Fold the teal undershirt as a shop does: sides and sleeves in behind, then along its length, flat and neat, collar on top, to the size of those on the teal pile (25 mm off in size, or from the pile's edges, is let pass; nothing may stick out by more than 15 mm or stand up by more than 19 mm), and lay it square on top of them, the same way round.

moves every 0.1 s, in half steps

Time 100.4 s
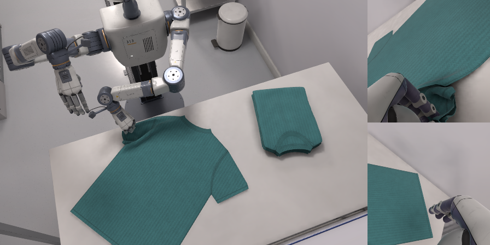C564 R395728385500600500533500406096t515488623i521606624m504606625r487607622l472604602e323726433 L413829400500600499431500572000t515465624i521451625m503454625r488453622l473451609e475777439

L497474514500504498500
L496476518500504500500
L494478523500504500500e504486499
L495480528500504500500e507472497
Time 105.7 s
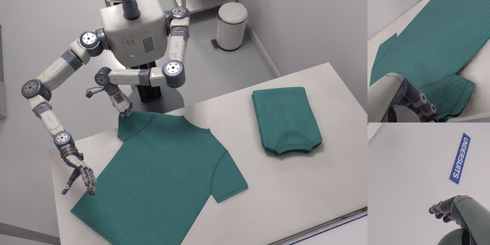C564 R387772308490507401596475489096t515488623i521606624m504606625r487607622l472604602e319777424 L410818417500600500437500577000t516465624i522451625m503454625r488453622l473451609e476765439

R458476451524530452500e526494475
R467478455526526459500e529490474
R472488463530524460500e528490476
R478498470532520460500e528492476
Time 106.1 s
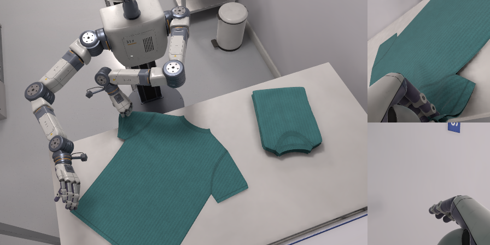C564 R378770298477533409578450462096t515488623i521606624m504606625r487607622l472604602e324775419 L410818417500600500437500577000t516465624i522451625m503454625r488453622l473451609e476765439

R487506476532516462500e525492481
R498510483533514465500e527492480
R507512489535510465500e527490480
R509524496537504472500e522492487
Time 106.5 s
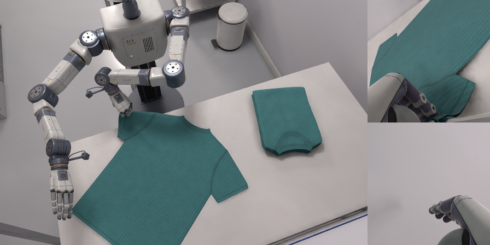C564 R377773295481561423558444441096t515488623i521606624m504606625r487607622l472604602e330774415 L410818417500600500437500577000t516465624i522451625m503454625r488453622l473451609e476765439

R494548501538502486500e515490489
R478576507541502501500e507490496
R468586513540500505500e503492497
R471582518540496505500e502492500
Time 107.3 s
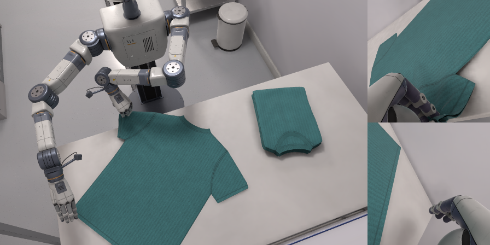C564 R369801302482591463560481422096t515488623i521606624m504606625r487607622l472604602e332769413 L410818417500600500437500577000t516465624i522451625m503454625r488453622l473451609e476765439

R486536525525492498500e502492499
R488530524521492499500e503496497
R491524522517492498500e500498498
R491520520515492495500e500498498
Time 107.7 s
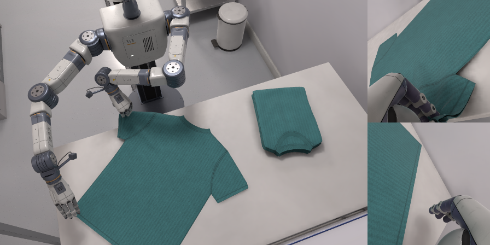C564 R366810309485597480565494424096t515488623i521606624m504606625r487607622l472604602e333768413 L410818417500600500437500577000t516465624i522451625m503454625r488453622l473451609e476765439

R492516517514492495500e500492500
R495512513511494496500
R497508512509496498500
R498506510507496497500
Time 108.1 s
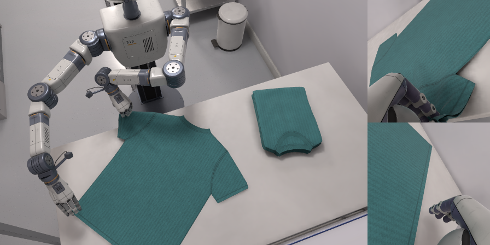C564 R365813312489599488568499427096t515488623i521606624m504606625r487607622l472604602e333768413 L410818417500600500437500577000t516465624i522451625m503454625r488453622l473451609e476765439

R498504508505496497500
R499502504
R500502502
hold
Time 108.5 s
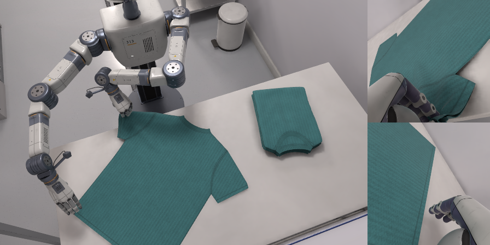C564 R365813313490599490570500428096t515488623i521606624m504606625r487607622l472604602e333768413 L410818417500600500437500577000t516465624i522451625m503454625r488453622l473451609e476765439

hold
R500502498t500505501i500495501m500494500r500494500l500496502
R499506496t500512501i500488501m500488500r500488500l500491505
R500510492t500513501i500486501m500488500r500488500
R502514490t500513500i500488500m500488500r500488500l500494503
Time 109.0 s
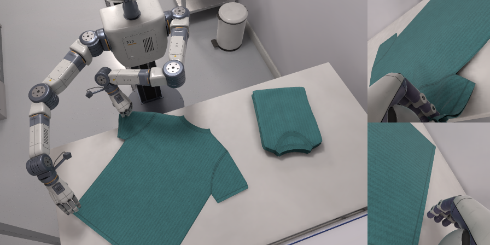C564 R365815312490599490570500428081t515499624i521594626m504596625r488596622l472597606e334769412 L410818417500600500437500577000t516465624i522451625m503454625r488453622l473451609e476765439

R503518488502500499500t500512500i500489500m500488500r500488500l501491503e521502491
R501522488t500512500i500489500m500488500r500488500l501490502e524502487
R501522488t500513500i500489500m500488500r500488500l500489501
R500522490t500503500i500499500m500499500r500494500l500493500
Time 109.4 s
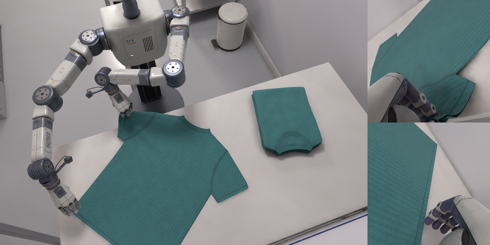C564 R365819310491599491570500428052t515513624i521580626m504581625r488581622l473585609e338770410 L410818417500600500437500577000t516465624i522451625m503454625r488453622l473451609e476765439

R502520490t501515498i500493499m500496499r500495500l500493500
R502520490t500502500i500496500m500495500r500496500l500494500
R502522490t500502500m500495500r500497500l500496500
R500522492t499499500i500499500m500500501
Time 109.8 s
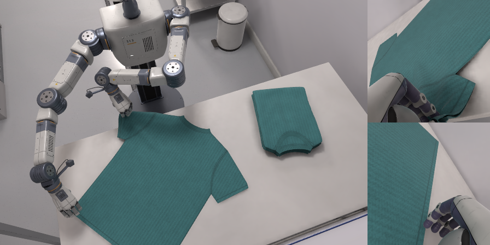C564 R366823308491599491570500428041t515520624i521575625m504576625r488575622l473577609e343772408 L410818417500600500437500577000t516465624i522451625m503454625r488453622l473451609e476765439

R499522494500500498500t501515497i500492498m500498499
R501522494t500499500i500499500m500498500
R501522494t500496501i500502501m500498500
R503522495i500504501
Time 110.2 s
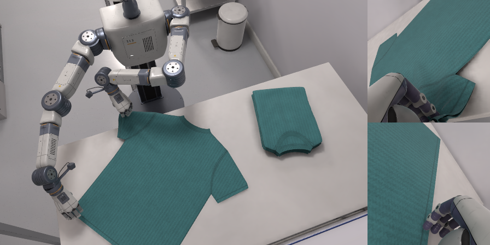C564 R366828307492599491570499428036t515523624i521573625m504574625r488575622l473577609e347774407 L410818417500600500437500577000t516465624i522451625m503454625r488453622l473451609e476765439

R501522496
R500518498
R500512498
R500508498
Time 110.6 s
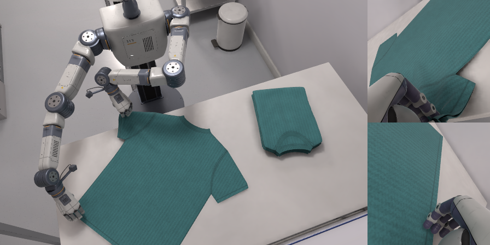C564 R366832306492599491570499428040t515520624i521574625m504574625r488575622l473577609e350776406 L410818417500600500437500577000t516464624i522451625m503454625r488453622l473451609e476765439

R500506500
hold
hold
hold
hold
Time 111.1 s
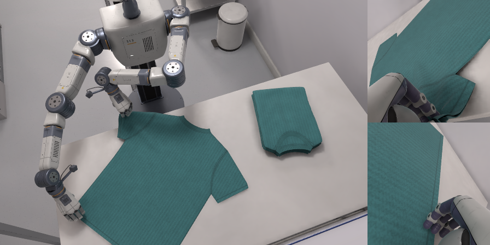C564 R366833306492599491570499428040t515520624i521574625m504574625r488575622l473577609e350776406 L410818417500600500437500577000t516464624i522451625m503454625r488453622l473451609e476765439

R500504500
R500506500
R500508500
R500508500
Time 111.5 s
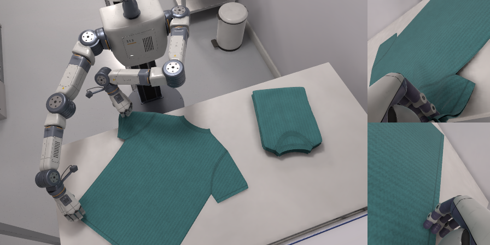C564 R366834306492599491570499428040t515520624i521574625m504574625r488575622l473577609e350777406 L410818417500600500437500577000t516464624i522451625m503454625r488453622l473451609e476765439

R500506500
R500506500
R500506500
R500508500
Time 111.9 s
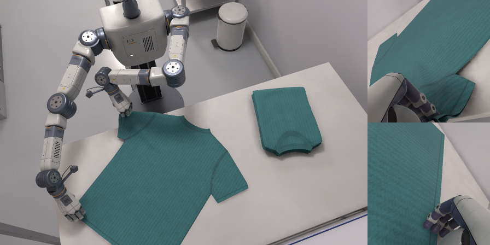C564 R366835306492599491569499428040t515520624i521574625m504574625r488575622l473577609e351778406 L410818418500600500437500577000t516464624i522451625m503454625r488453622l473451609e476765439

R500512500
R500500500
Ri501501500
hold
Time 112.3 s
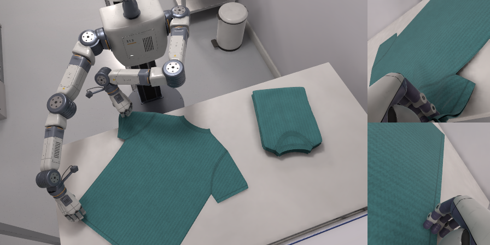C564 R366835306492599491570499428040t515519625i521574625m504574625r488575622l473577609e351778406 L410818417500600500437500577000t516464624i522451625m503454625r488453622l473451609e476765439

Ri500501500
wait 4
R498502500
R498504500i500501501
R500506500
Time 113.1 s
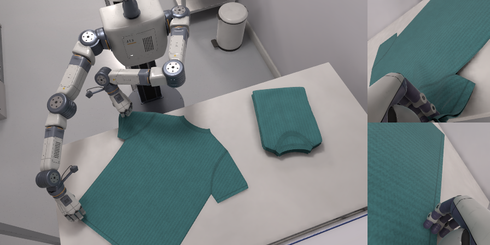C564 R366835306492599491570499428040t515519625i521574625m504574625r488575622l473577609e351778406 L410818417500600500437500577000t516464624i522451625m503454625r488453622l473451609e476765439

hold
R500508500
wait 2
R498508500t500505500i500494500m500495500r500495500l500495500
Ri500493500
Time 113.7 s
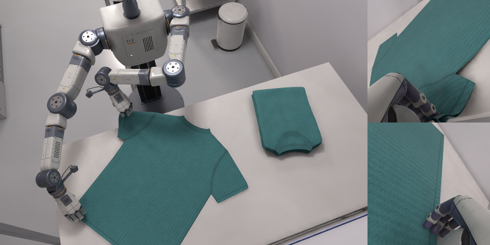C564 R366835306492599491570499428038t515520625i521573626m504573625r488574622l473576609e351778406 L410818418500600500437500577000t516464624i522451625m503454625r488453622l473451609e476765439

Rt500505500m500495500r500495500l500495500
R498510500t500505500i500492499m500495500r500495500l500495500
Rt500505500i500493500m500495500r500495500l500495500
Rt500505500i500493500m500495500r500495500l500495500
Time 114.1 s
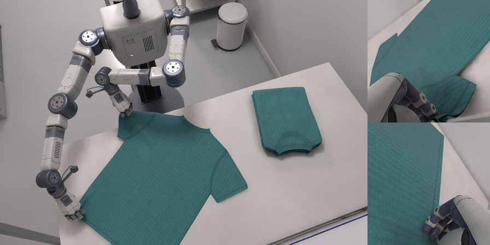C564 R366835306492599491570498428024t515526625i521565626m504566625r488567622l472569609e352778406 L410818418500600500437500577000t516464624i522451625m503454625r488453622l473451609e476765439

Rt500505500i500494500m500495500r500495500l500495500
R498510501t500505500i501493500m500495500r500495500l500495500
Rt500505500i501493500m500495500r500495500l500495500
Rt500505500i500493500m500495500r500495500l500495500
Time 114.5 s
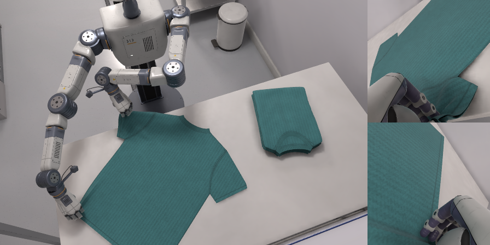C564 R366835306492599490569498428012t516532625i521558626m504560625r488561622l472563609e352778406 L410818418500600500437500577000t516464624i522451625m503454625r488453622l473451609e476765439

Rt499505500i500492499m500495500r500495500l500495500
Rt499506500i500492499m500495500r500494500l500495500
Rt500506500i500492498m500494500r500494500l500495500
Rt500507499i500498499m500494499r500494500l500495500
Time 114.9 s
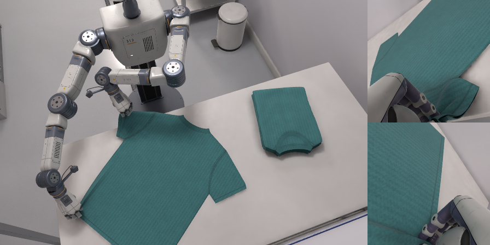C564 R366835306492599491569499428002t515536625i521552626m504554626r488554622l472556609e352778406 L410818418500600500437500577000t516464624i522451625m503454625r488453622l473451609e476765439

Rt500509499m500494499r500494500l500495500
Rt500504498m500494499r500495500l500495500
Rt501515495i499491497m500497498l501496500
Rt503530487i498483493m501493495
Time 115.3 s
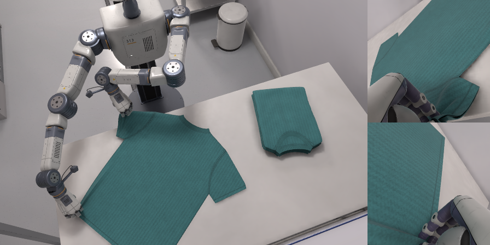C564 R366835306492599491570499428000t515537625i521552626m504551626r488548622l472550609e352778406 L410818418500600500437500577000t516464624i522451625m503454625r488453622l473451609e476765439

Rt506542478i497477489m501490494
Rt506542477i497477489m501489494
hold
hold
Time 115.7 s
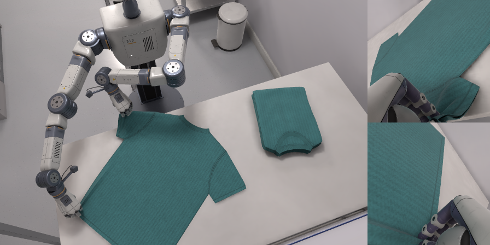C564 R366835306492599491569499428000t515540625i522551626m504551626r488547622l473549609e352778406 L410818418500600500437500577000t516464624i522451625m503454625r488453622l473451609e476765439

Ri496476488
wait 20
R498502500
R498500501
R498494501
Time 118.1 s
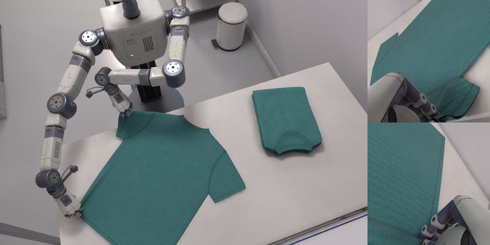C564 R366835306492599491570499428000t514541625i522552626m504552626r488547622l473549609e351777406 L410818417500600500437500577000t516464624i522451625m503454625r488453622l473451609e476765439

R497486503
R500478502
R501476502
R500478502
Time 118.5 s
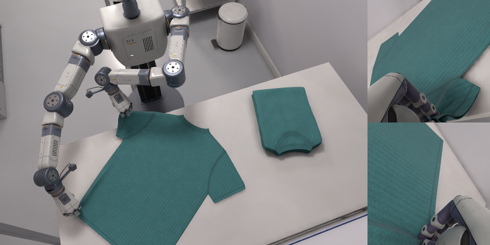C564 R366830307492599491570499428000t514541625i522552626m504552626r488547622l473549609e348776407 L410818417500600500437500577000t516464624i522451625m503454625r488453622l473451609e476765439

R498482501
R500486502
R500488500
R500494500
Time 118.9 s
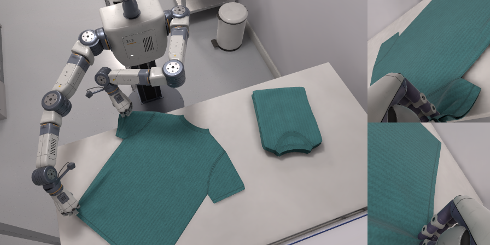C564 R366827307492599491569499428000t514541625i522552626m504552626r488547622l473549609e346774407 L410818417500600500437500577000t516464624i522451625m503454625r488453622l473451609e476765439

hold
hold
hold
hold
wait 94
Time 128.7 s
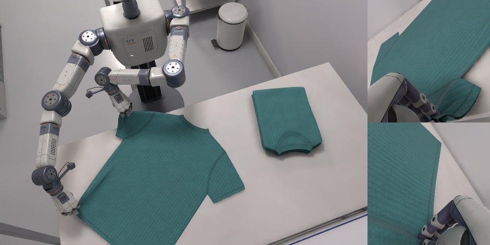C564 R366827307492599491570499428000t514541625i522552626m504552626r488547622l473549609e346774407 L410818417500600500437500577000t516464624i522451625m503454625r488453622l473451609e476765439

R499498504 L501498502
R496498509500502500500 L505498505500502500500
R494498515500504500500 L510496511500504500500
R493498521502504499500 L511494513500506500500
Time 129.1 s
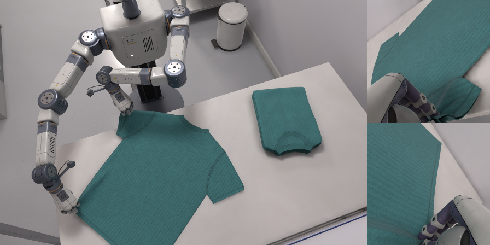C564 R365827309492599492568500427000t514541625i522552626m504552626r488547622l473549609e342774409 L411817419500600500438500579000t516464624i522451625m503454625r488453622l473451609e478765439

R494496525502504499500 L515492514500508500500e518486500
R493496529502506499500 L517492516500508500500e518476500
R493496531502506499500 L516492518500508500500e520472501
R493496529501506496500 L516492518500508500500e522474501
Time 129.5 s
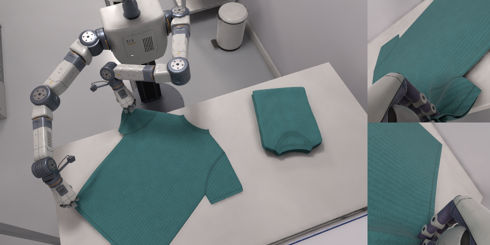C564 R363826315492599494565500424000t514541625i522552626m504552626r488547622l473549609e332774414 L415816423500600500443500582000t516464624i522451625m503454625r488453622l473451609e482761439

R493498529500504498500 L519492517500508500500
R493500529502504499500 L519492517502508499500
R495500530502506499500 L517492516502508499500
R493500529502506499500e470486522 L519492517500508500500
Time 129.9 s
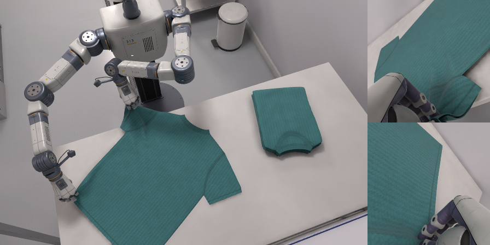C564 R362826322493600495562500422000t514541625i522551626m504552626r488547622l473549609e325773419 L419814426500600500448500586000t516464624i522451625m503454624r488453622l473451609e486758439

R493500531503506497500e470488522 L519490517500508500500e520482503
R495498530 L519490515500508500500e519476505
R495500530502504499500 L517492514500506500500e519474505
R495500530502506499500 L517492514500506500500e521474505
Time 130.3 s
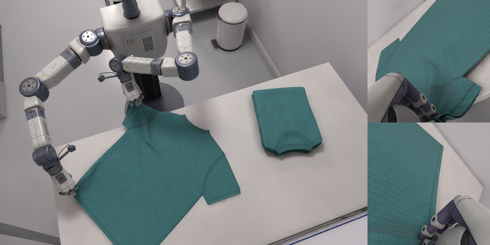C564 R361826328495600496559500419000t514541625i522552626m504552626r488547622l473549609e319771424 L422812430500600500453500588000t516464624i522451625m503454624r488453622l473451609e491754440

R495498530501506496500 L519494515500508500500t504463481e521484505
R497498530501506496500 L519494517500508500500e521490505
R497500530502506499500 L517496516500508500500
R497500530502504499500 L517498516502508499500
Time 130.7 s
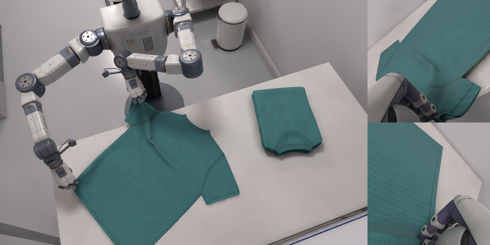C564 R360826335496600498556500417000t514541624i522552626m504552626r488547622l473549609e313771429 L426811433500600500459500591000t516464624i522450625m503454624r488453622l473451609e496751441

R497500530502504499500 L519496517502508499500
R497502532502506499500 L519496517500508500500
R497500532500506498500 L517498516500508500500
R497500530500506498500 L515498516500506500500
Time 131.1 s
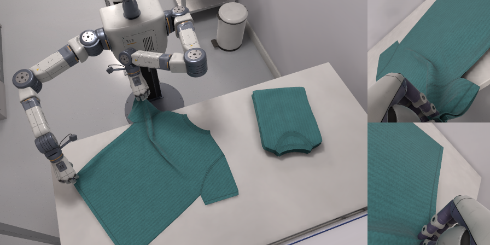C564 R359826342498600498552500415000t514541624i522551626m504552626r488547622l473549609e309770434 L430811437500600500464500593000t516464624i522450625m503455624r488453622l473451609e500750442

R498500526502504499500 L513498515500506500500e513488505
R499500522502504499500 L513500513500506500500e513478507
R500500518 L510500509500506500500e508474508
R499500514500502498500 L507500506e503478507
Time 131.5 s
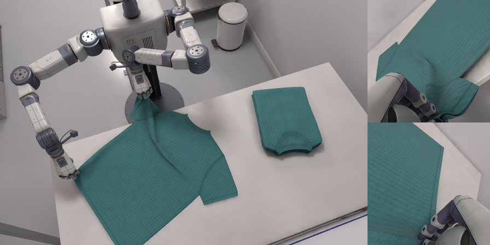C564 R359826346498600499550500413000t514541624i522552626m504552626r488547622l473549609e306769437 L432810439500600500468500595000t516464624i522450625m503455624r488453622l473451609e503747443

L503500503e501486504
hold
L500500500
hold
hold
